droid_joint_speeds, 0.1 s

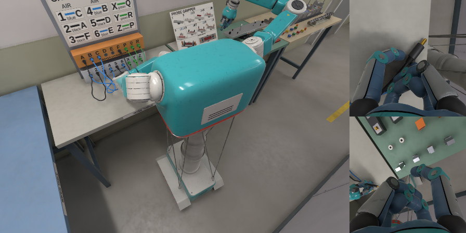R joints 80 99 -58 114 -72 88 17, 402 -403 1117, 19 7 -98, -92 -33 -21, 0, tips 0 18 95, 15 0 123, 0 -16 67, -15 0 123. L joints 57 16 -62 96 -102 77 -44, 317 -71 853, -29 -41 -86, -48 -72 50, 0, tips 0 -18 95, 15 0 123, 0 16 66, -15 0 123. Torso joints 445. Base. Camera -438 388 1597, 55 -30 -78, -46 -89 1

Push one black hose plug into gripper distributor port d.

[0.00, -0.01, 0.00, -0.01, 0.00, 0.00, 0.00, 1.00, 0.000, 0.000, 0.000, 0.000, 0.000, 0.000, 0.000, 0.000, 0.000, 0.000, 0.000, 0.000, 0.00, -0.01, -0.01, -0.01, -0.01, -0.01, 0.00, 1.00, 0.000, 0.000, 0.000, 0.000, 0.000, 0.000, 0.000, 0.000, 0.000, 0.000, 0.000, 0.000, 0.000, 0.000, 0.000, 0.00]
